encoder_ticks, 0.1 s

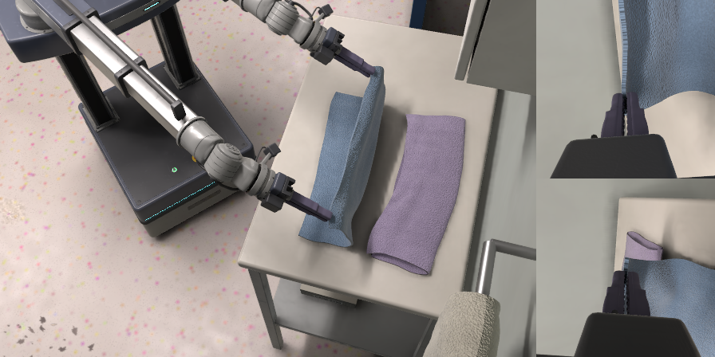R joints -11 173 179 39 -43 42, 940 112 960, 63 56 -53, -40 -35 -85, 3. L joints 12 42 46 -38 -42 -43, 681 406 961, 64 56 -52, -39 -35 -85, 3. Torso joints 597. Camera 1419 -190 2105, -47 19 -86, 51 86 -9
1919,173,179,2493,1560,2528,3,2186,42,46,1612,1572,1557,3,597

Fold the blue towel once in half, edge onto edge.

1920,173,179,2493,1559,2528,0,2185,42,46,1610,1570,1559,0,597
